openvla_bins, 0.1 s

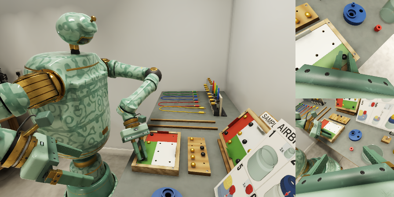R -166 166 409, 67 46 58, 53 24 -81, 110. L -22 232 664, 32 91 -25, -89 20 -42, 16. Base. Camera 474, -7 -95 -32

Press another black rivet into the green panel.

128 128 128 128 128 128 255 128 131 129 128 128 128 0 128 128 128
